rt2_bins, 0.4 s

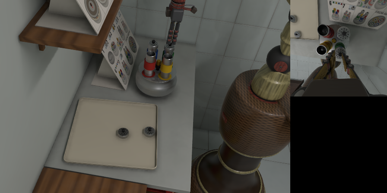R 481 -258 301, 1 0 -100, -8 -100 0, 24. Camera 883 1023 1168, -17 -70 -69, -98 15 9

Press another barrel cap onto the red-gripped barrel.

0 147 178 135 128 128 126 209
